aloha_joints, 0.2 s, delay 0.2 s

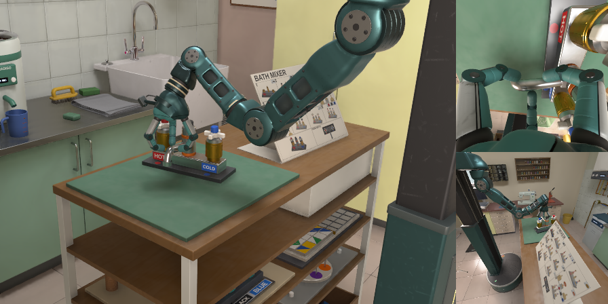R joints -3 36 87 40 -106 123, 563 93 94, 0 0 -100, -21 -98 0, 40, tips 0 -29 136, 24 14 136, -25 14 137. Torso joints 710. Base. Camera -417 900 568, 65 -68 -35, -71 -70 4
[-0.052, 0.634, 1.518, 0.702, -1.855, 2.142, 0.27, 0.000, -0.029, 0.136, 0.024, 0.014, 0.136, -0.025, 0.014, 0.137, 0.710, 0.000, 0.000, 0.000]

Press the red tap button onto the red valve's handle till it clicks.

[-0.080, 0.709, 1.543, 0.697, -1.895, 2.255, 0.32, 0.000, -0.033, 0.138, 0.029, 0.017, 0.139, -0.029, 0.017, 0.140, 0.710, 0.000, 0.000, 0.000]
